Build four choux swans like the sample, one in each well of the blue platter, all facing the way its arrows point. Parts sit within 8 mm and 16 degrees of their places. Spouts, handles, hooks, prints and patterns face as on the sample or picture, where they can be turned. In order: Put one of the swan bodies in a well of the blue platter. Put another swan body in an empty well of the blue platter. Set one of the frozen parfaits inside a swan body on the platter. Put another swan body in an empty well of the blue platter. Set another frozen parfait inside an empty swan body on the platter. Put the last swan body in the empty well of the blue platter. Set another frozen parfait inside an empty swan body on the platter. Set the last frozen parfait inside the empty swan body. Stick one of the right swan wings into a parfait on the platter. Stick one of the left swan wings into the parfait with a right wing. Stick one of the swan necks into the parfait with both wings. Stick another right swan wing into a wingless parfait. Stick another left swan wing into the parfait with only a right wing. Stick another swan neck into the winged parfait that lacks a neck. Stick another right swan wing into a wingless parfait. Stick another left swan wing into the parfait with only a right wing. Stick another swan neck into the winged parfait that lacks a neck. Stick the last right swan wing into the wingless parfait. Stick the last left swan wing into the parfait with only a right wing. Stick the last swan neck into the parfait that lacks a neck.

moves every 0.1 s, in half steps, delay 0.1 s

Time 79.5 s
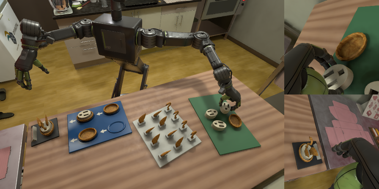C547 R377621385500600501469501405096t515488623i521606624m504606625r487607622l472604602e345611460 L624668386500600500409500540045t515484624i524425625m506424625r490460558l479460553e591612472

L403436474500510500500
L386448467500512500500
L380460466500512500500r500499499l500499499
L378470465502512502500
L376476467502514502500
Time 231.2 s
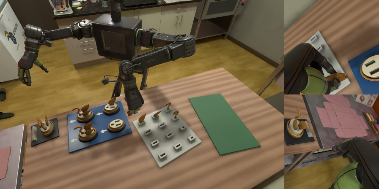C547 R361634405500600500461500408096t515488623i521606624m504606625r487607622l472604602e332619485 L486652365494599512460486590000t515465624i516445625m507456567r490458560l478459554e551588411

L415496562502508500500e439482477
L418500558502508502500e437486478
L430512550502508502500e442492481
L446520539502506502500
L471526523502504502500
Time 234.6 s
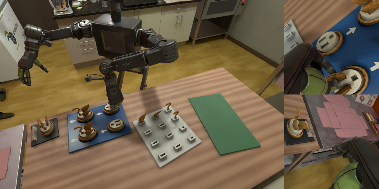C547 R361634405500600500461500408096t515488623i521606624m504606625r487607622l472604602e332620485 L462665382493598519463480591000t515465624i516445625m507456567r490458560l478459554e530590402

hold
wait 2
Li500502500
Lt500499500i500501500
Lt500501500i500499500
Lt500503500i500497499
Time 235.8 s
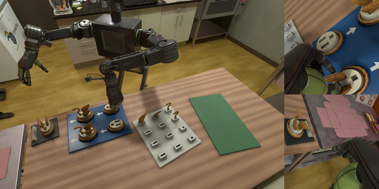C547 R361634405500600500461500408096t515488623i521606624m504606625r487607622l472604602e332620485 L462665382493598519463480591012t515472625i515435625m507456571r490459562l479461557e530590402

Lm500500502l500500502
Lm500500502r500500502
L502496500
hold
L504488499
L504480499
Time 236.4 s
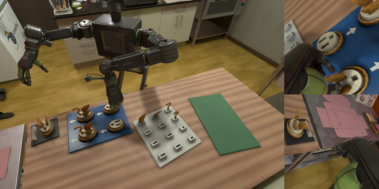C547 R361634405500600500461500408096t515488623i521606624m504606625r487607622l472604602e332620485 L462664382492598519463480591012t515473625i515434625m507457574r490460566l479461559e530590402

L504468499
L508460499500498500500
L534454490498498500500
L565454479496498499500
L589462472496496499500e575492534
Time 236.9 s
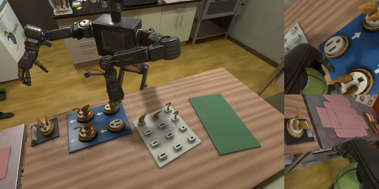C547 R361634405500600500461500408096t515488623i521606624m504606625r487607622l472604602e332620485 L467655380493598518462481591012t515473625i515434625m507457574r490460566l479461559e538586405

L601470470494496497500
L605478473494496497500
L606484475494496497500
L608488479492496497500
L609490483493496495500e572526552
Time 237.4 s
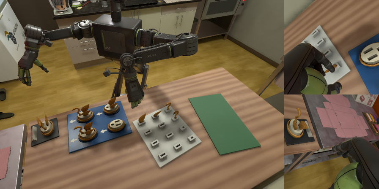C547 R361634405500600500461500408096t515488623i521606624m504606625r487607622l472604602e332620485 L491648372493599514459485590012t515473625i515434625m507457574r490460566l479461559e556589414

L610492490493494495500e569526557
L609494496492494497500e566538561
L608496502492496497500e561546564
L609498506493496495500e558550570
L610502510493494495500
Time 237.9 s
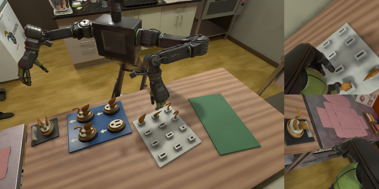C547 R361634405500600500461500408096t515488623i521606624m504606625r487607622l472604602e332619485 L521647369496600507455492589012t515473625i515434625m507457574r490460566l479461559e576598431

L607506514493494495500
L597512514494496497500
L583516515494496497500
L553522510
L521526506
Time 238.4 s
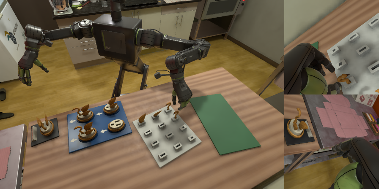C547 R361634405500600500461500408096t515488623i521606624m504606625r487607622l472604602e332619485 L549650371499600501451498587012t515473625i515434625m507457574r490460566l479461559e587614449

L504518503498500498500
L500506502
hold
hold
hold
hold
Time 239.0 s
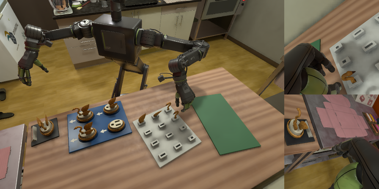C547 R361634405500600500461500408096t515488623i521606624m504606625r487607622l472604602e332619485 L552654371500600500451500587012t515473625i515434625m507457574r490460566l479461559e588617452

L498496502
L495496503
hold
hold
hold
L498508500
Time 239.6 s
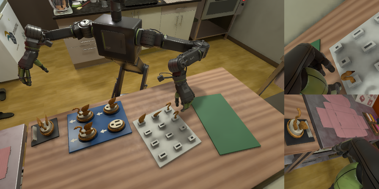C547 R361634405500600500461500408096t515488623i521606624m504606625r487607622l472604602e332619485 L551654371500600500451500587012t515473625i515434625m507457574r490460566l479461559e588616452

L496518497
L496530497
L498534500
L500526502
L500514502500500500500
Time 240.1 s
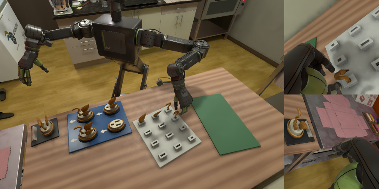C547 R361634405500600500461500408096t515488623i521606624m504606625r487607622l472604602e332619485 L551661371500600500451500587012t515473625i515434625m507457574r490460566l479461559e588616452

L500506502
hold
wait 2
Lt500494500i500505500
hold
Lt500494500i500505500
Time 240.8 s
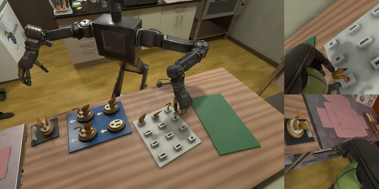C547 R361634405500600500461500408096t515488623i521606624m504606625r487607622l472604602e332619485 L551663371500600500451500587010t515471625i515435625m507457574r490460566l479461559e588616452

Lt500495500i501505500
Lt500495500i501505500
Lt500495500i501505500
Lt500495500i500505500
Lt500496499i500504499m499500499
